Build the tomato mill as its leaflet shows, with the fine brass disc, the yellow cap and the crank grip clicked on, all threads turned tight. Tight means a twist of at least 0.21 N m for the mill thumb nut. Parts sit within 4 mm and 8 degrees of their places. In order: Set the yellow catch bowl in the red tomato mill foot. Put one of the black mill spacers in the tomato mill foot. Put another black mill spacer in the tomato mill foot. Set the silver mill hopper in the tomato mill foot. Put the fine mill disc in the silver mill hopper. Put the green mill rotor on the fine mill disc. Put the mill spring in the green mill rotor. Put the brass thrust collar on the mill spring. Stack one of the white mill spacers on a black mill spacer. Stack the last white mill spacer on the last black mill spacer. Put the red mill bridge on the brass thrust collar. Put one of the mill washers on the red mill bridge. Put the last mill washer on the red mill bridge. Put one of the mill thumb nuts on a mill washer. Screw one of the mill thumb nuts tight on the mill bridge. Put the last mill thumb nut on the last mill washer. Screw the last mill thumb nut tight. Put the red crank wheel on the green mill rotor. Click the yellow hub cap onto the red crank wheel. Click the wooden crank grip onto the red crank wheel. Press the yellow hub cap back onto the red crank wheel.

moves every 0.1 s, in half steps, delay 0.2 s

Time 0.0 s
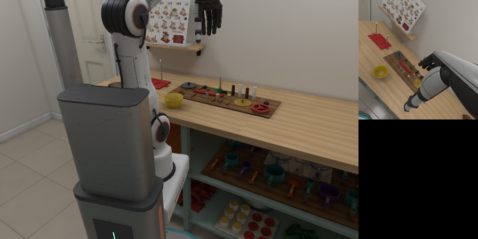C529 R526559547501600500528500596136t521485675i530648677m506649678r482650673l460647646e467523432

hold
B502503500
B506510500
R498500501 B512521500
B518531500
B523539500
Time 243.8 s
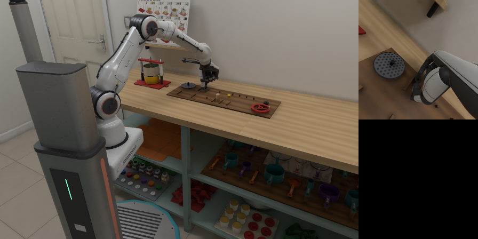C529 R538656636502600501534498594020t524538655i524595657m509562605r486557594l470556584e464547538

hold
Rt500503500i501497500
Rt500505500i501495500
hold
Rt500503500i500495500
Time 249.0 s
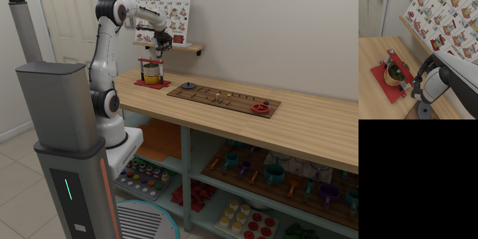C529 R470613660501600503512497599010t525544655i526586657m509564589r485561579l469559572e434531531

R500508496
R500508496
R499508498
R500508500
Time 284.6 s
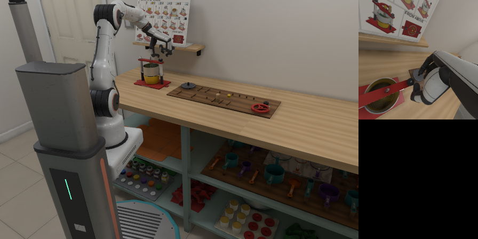C529 R476611655503600500598497520020t524538655i524596656m508562605r486557594l470555584e427537543

R593508441500504500500
R593512443500506500500
R594516445
R595516447501504497500
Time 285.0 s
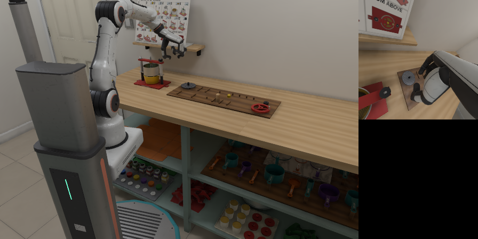C529 R495612643503600499598497518020t524538655i524596656m508562605r486557594l470556584e432533535

R591516449501506497500
R591518449
R592520450499504498500
R593520448501504497500
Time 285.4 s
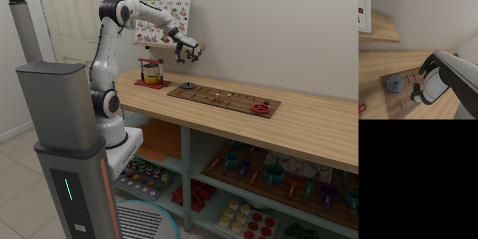C529 R515616632502600500599498514020t524538655i524596656m508562605r486557594l470555584e437532532

R593522448501506497500
R593524448
R590524451499504498500
R592522450501506497500
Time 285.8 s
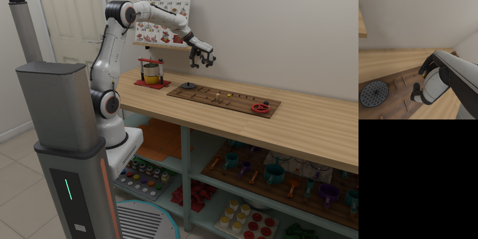C529 R535621621502600499599498511020t524538655i524596656m508562605r486557594l470555584e444534530

R589524449
R592526446501504497500
R590526447499504498500
R587526450501504497500
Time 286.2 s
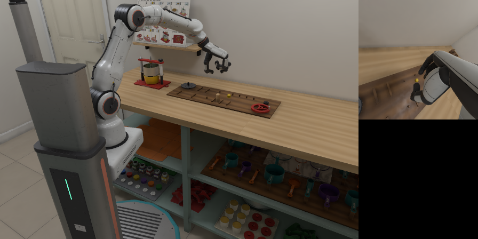C529 R555626611502600499600498508020t524538655i524596656m508562605r486557594l470555584e453537531

R589526447501506497500
R588526446
R587528444501504497500
R585530445501504497500
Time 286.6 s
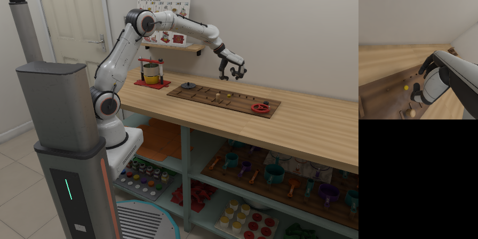C529 R574632600502600499600498505020t524538655i524596656m508562605r486557594l470555584e463542531

R584530443498506496500
R582530442
R577530441501504497500
R577532440501504497500
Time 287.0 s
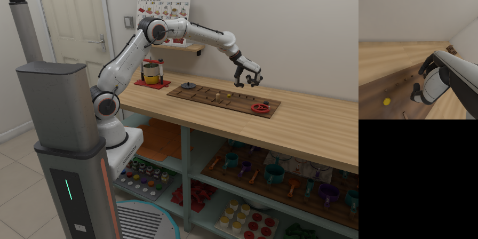C529 R594639587502600499600498502020t524538655i524596656m508562605r486557594l470555584e475551530

R565532444501504497500
R547528456
R530520472
R512510488
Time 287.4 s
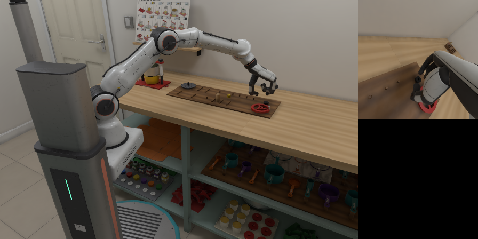C529 R610647575502600499600498499020t524538655i524596656m508562605r486557594l470555584e485560527

hold
R497496499499502498500
hold
hold
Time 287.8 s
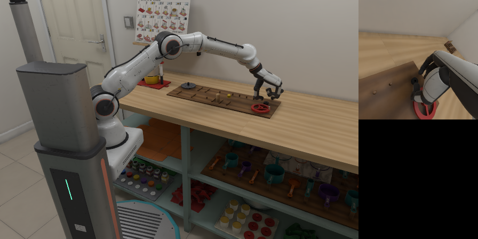C529 R614650571503600499600497499020t524538655i524596656m508562605r486557594l470555584e488563526

hold
hold
R496498500
R494498500
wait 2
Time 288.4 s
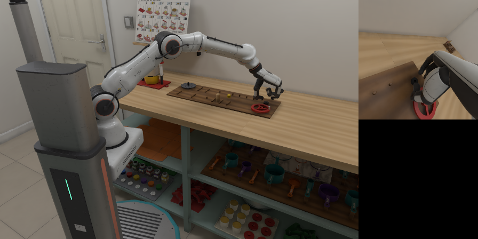C529 R614650571503600499600497498020t524538655i524596656m508562605r486557594l470555584e488563526

hold
R497510499502498499500
R497524499
R497530499499498498500
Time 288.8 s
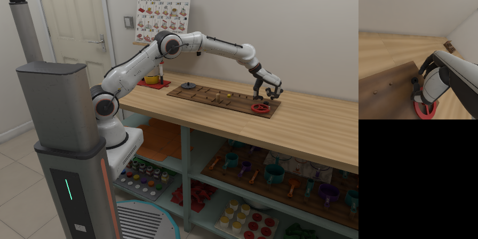C529 R614650571503600499600497498020t524538655i524596656m508562605r486557594l470555584e487563526

R497526499
R497516499
hold
hold
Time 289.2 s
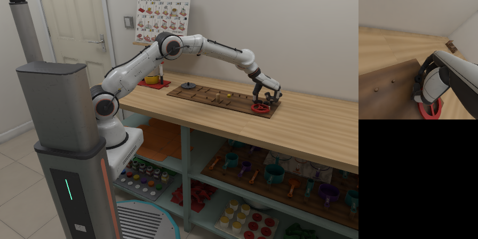C529 R614657571503600499600496500020t524538655i524596656m508562605r486557594l470555584e488564526

hold
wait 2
Rt501505500i501495500
hold
Ri501495500
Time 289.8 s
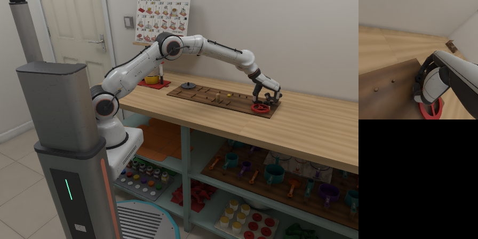C529 R614657571504600499600496500020t524538655i524596656m508562605r486557594l470555584e488564526

Rt500502500i500495500
Ri500495500
Rt500501500i500495500
Rt500498500i500499500
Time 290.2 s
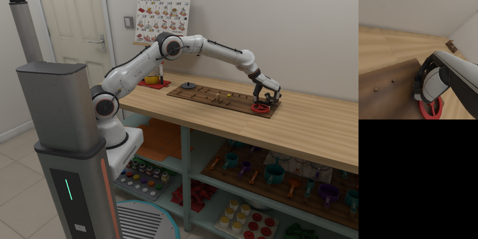C529 R614657571504600499600496500011t524543655i525590657m508562605r486557594l470555584e488564526

Rt500501499i500498499r500500499l500500499
Rt501504498i501496498m500500496r500500496l500500496
Ri501495497l501501496
Rt501505499i501494498m501500495r500500496l501501496
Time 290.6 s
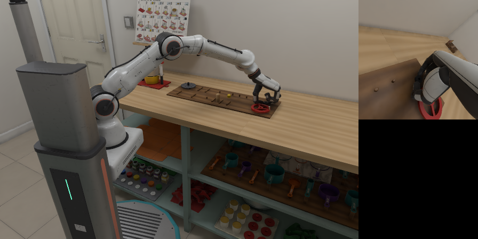C529 R614657571504600499600496500011t524542655i525588657m508562605r486557593l470556584e488564526

Rt500505499m501500495r500500496l501501496
Rr500500496
Rm500500496r500501496l500501497
Rt501505498m500500496r500501496l500501497
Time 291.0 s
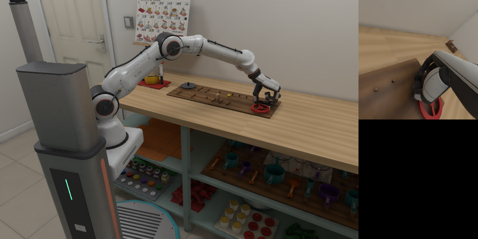C529 R614657571504600499600496500009t524543655i525586656m509562598r486557588l470557579e488564526

R496488500
R493470503502498499500m500500496r499501496l500501497
R475456513502496499500
R450450525500492500500m500501497r499501497l500501498
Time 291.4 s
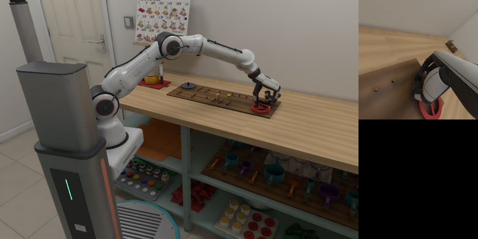C529 R614655571504600499600496500009t524544654i525586656m509562594r486558583l470558575e488564526

R430450540500488500500
R421452549501484502500m500502498r500502499l500501499
R415458551499482503500
R410460553499482503500
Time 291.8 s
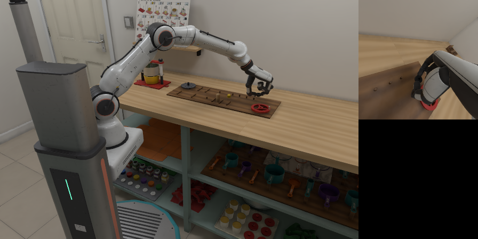C529 R603645578505600500600495507010t524544654i525586656m509563590r486559580l469559573e481555526

R409462556501482502500r500502499
R409464556501482502500
R409466556501482502500
R409468556501482502500
